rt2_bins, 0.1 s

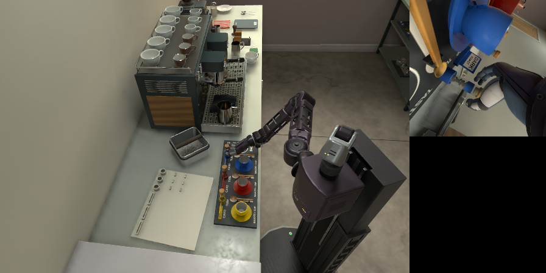R 250 -482 52, 74 -61 -27, 63 77 0, 41, tips 13 12 104, 20 66 105, 6 66 106, -8 34 53, -18 33 49. Base. Camera 550 422 1208, -13 -66 -74, -96 28 -8

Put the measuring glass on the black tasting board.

0 126 132 139 128 128 128 123 128 128 128 128 128 128 128 128 128 128 128 128 128 128 128 128 128 128
